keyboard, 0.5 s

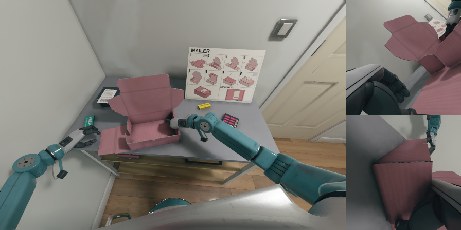R 8 557 396, -18 73 66, -98 -11 -14, 4, tips 12 38 122, 20 56 123, 5 58 123. L -376 541 296, 30 79 53, -41 61 -68, 24, tips 15 -27 124, 21 -66 125, 4 -66 125. Base. Camera 581, 0 78 62, 100 0 0

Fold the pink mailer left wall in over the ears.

R> x4 L> d8 f14 w4
